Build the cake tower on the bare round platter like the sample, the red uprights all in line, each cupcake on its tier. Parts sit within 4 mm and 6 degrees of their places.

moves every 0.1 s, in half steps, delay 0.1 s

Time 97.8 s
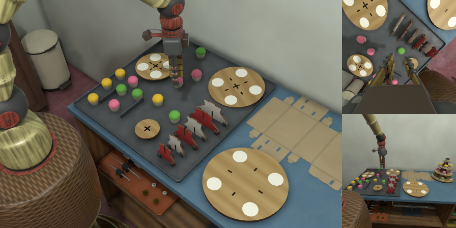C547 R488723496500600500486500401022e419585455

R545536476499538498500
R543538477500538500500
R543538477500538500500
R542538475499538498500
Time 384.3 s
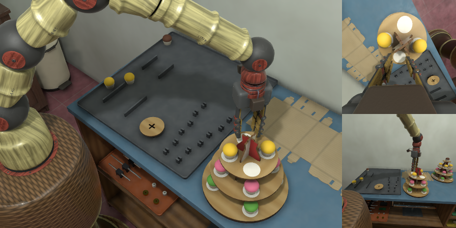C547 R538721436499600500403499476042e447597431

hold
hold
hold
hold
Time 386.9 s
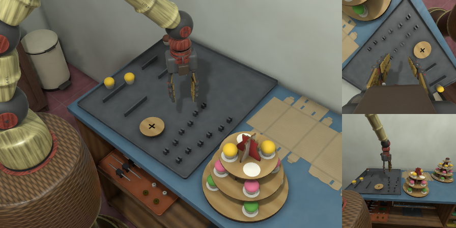C547 R488734491500600499401500486058e424588458

R423526585
R425524585503504501500
R425524583503506501500
R425524583503506501500
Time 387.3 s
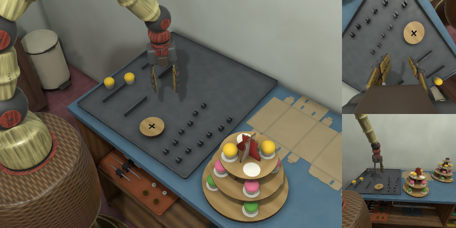C547 R472740509500600499401500489058e419590467

R423526583503504501500
R423526585503504501500
R425524585503504501500
R425524585503504501500
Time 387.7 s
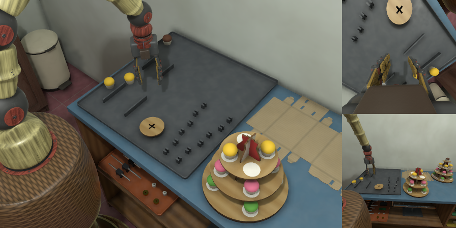C547 R456746526501600499400500493058e414594478

R426524582503504501500
R431524576503504501500
R441520569503504501500
R456514551503504501500
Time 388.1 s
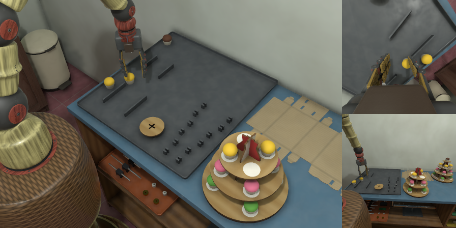C547 R441752543501600499400501496058e408598489

R472506531
R487502513
hold
hold
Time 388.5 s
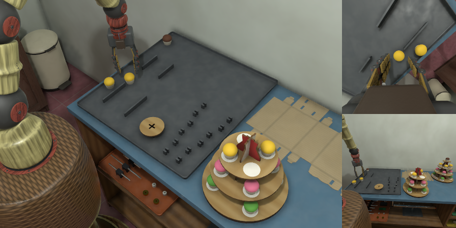C547 R436754549500600500400500497058e407600492

hold
R499496498
hold
R501496496
R503496495
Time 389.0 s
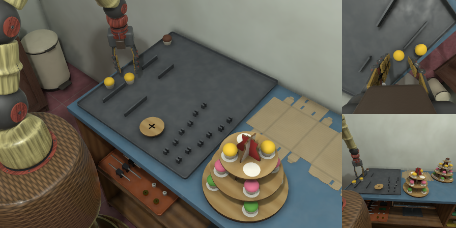C547 R436754549500600500400500497058e407600492

hold
hold
hold
R499506498
R499518496
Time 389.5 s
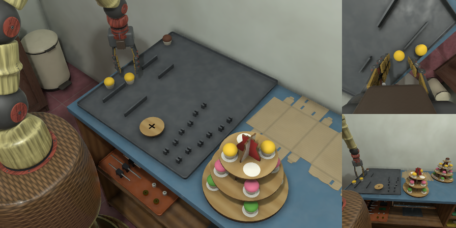C547 R436754549500600500400500497058e407600492

R499536496
R501546496
R501542496
R501526496
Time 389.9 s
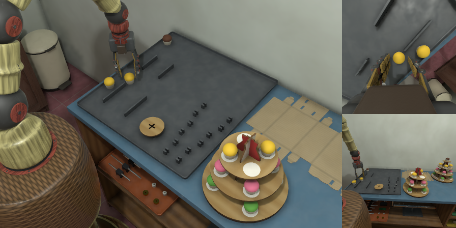C547 R436762548500600500400500497058e409605496

R499510498
hold
hold
R501496496500500500482
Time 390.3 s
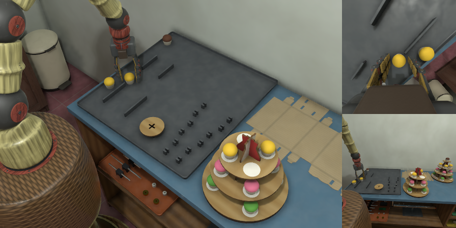C547 R436765548500600500400500497058e410607497

hold
hold
R499496498
hold
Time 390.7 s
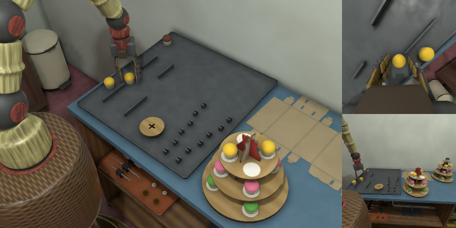C547 R436765548500600500400500497055e410607497

hold
hold
hold
hold
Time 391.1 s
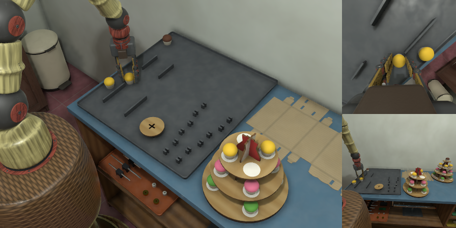C547 R436765548500600500400500497041e410607497

hold
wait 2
R501484497
R504472494
R521462476
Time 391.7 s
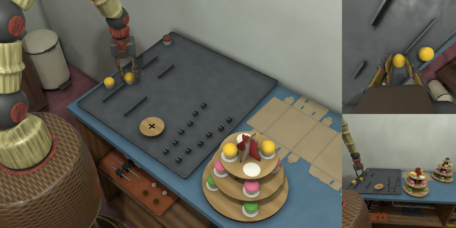C547 R436763548500600500400500497040e409605496

R538460451500498500500
R557458432500496500500
R568462420500496500500
R571464417500496500500
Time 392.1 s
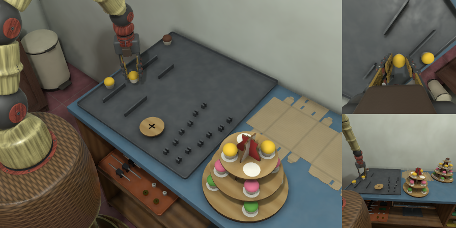C547 R445755538500600500400500495040e413599486

R571464417498494501500
R571464417
R573466416497496499500
R573464416499496498500
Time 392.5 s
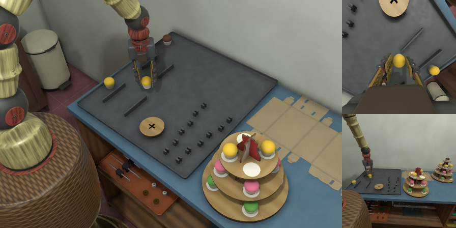C547 R460749522499600500400499492040e418594474

R573464416499494498500
R573464416
R573464416497496499500
R573464416498494501500
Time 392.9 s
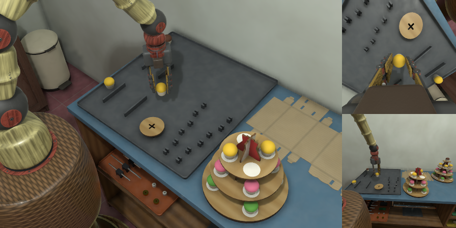C547 R475742505500600501401500489040e422591463

R574464418
R574464418497496499500
R571464417497494499500
R572462419
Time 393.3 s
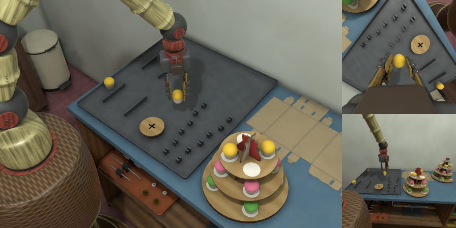C547 R491735488499600500401499486040e426589453

R572464419499496498500
R572464419499496498500
R569464417497494499500
R572464419497494499500
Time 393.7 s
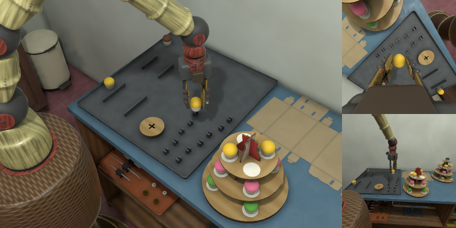C547 R506728471499600501402499483040e431589445

R570464419
R570464419497496499500
R570462419497494499500
R570462419
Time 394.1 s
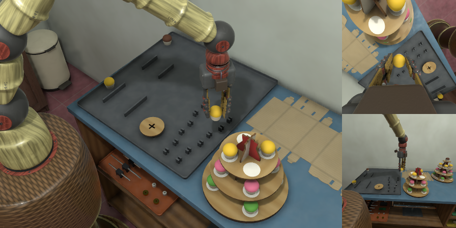C547 R521721454499600500402499479040e437591438

R566466421499496498500
R560484429499496498500
R548504443
R529520467
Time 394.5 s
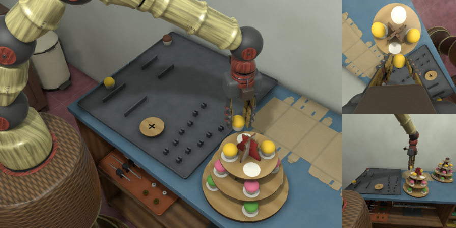C547 R535717439499600500403499476040e444596432

R509522489
R496514499
R494502502499498498500
hold
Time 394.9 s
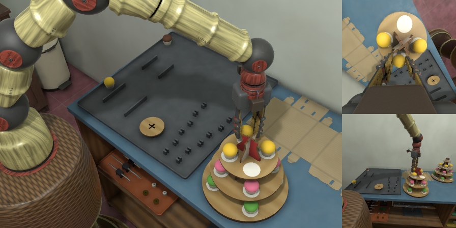C547 R537721436500600500403500476040e446598431

hold
hold
hold
R496496501
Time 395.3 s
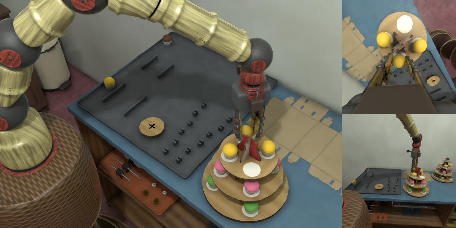C547 R538721436500600500403500475040e446598431

R494496502
hold
R496496501
hold
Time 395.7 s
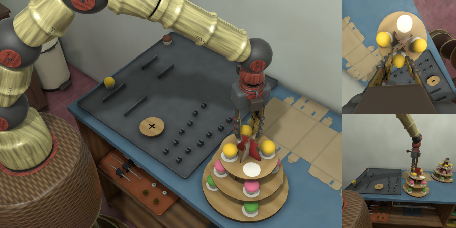C547 R537721436500600500403500475040e446598432

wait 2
R497500499
R497502499
R497506499
R497508499
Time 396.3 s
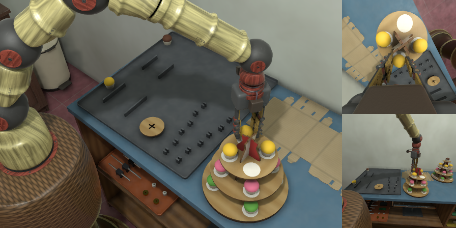C547 R537723436500600500403500475040e447598432

R496508499
R496506499500500500511
hold
hold
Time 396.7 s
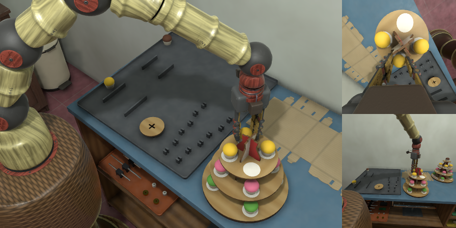C547 R537725436500600500403500475040e447599431

hold
hold
hold
hold
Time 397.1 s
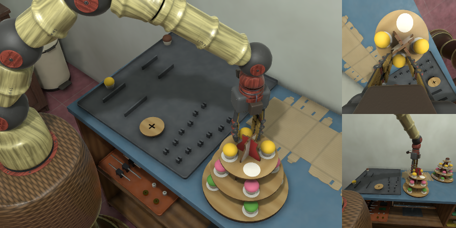C547 R537725436500600500403500475051e448599431

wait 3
R498484501
R496468501
R493440504
R481424513500498500507
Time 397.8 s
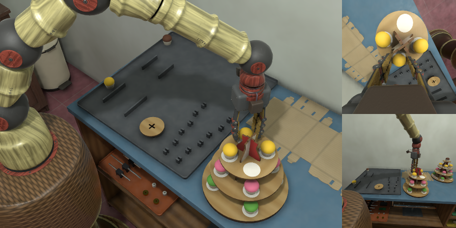C547 R537721436500600500403500475051e445597432

R457434534500496500500
R431466557500494500500
R419500572500492500500
R418518574500492500500
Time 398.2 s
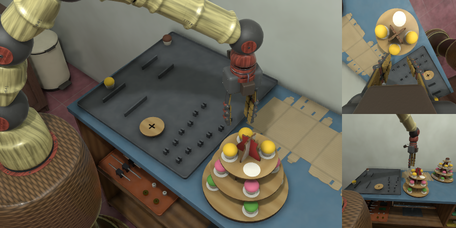C547 R528711445500600500404500472051e434589436

R415530573501492502500
R414530571501492502500
R414528571501492502500
R417526573502492499500
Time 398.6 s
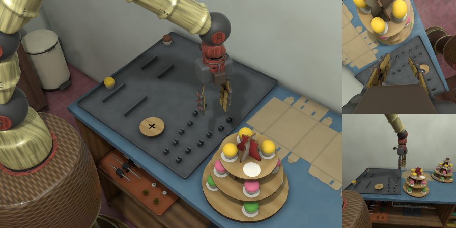C547 R511717460500600499406500467058e426585441

R415528573502492499500
R415528573501492502500
R414530571501492502500
R417530573503490501500
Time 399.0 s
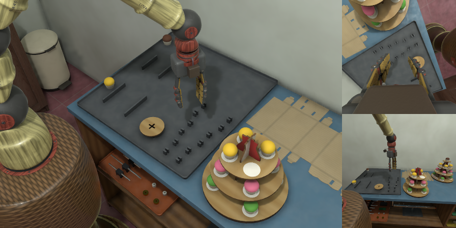C547 R493723475500600499408500461058e419584447

R417528573503490501500
R417528573503492501500
R417528573501492502500
R415530573501492502500e487504542
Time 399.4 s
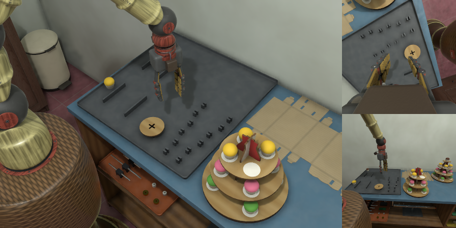C547 R476730490500600499410500455058e414584454

R418528574502492499500e487506542
R416528571503492501500e485508543
R416528571503492501500e486514545
R419528572503492501500e485516549
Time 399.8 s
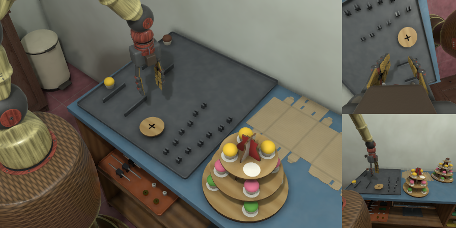C547 R459737505500600499413500450058e409585462

R419530572503492501500e486518551
R419530574503492501500e484520554
R417528573503492501500e483522556
R419528572503492501500e479524558
